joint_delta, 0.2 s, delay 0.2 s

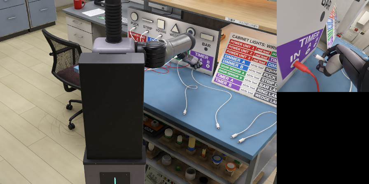R joints 84 42 63 57 59 89 -18, 546 -451 901, 26 -39 -88, -64 -76 14, 1, tips 14 29 89, 16 47 91, 6 38 53, -9 36 48. Torso joints 836. Base. Camera -1185 -74 1796, 85 -2 -52, -2 -100 1

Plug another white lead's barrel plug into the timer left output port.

R479455507391517472446499t503519489i504481486m500500500r500500500 B500500500
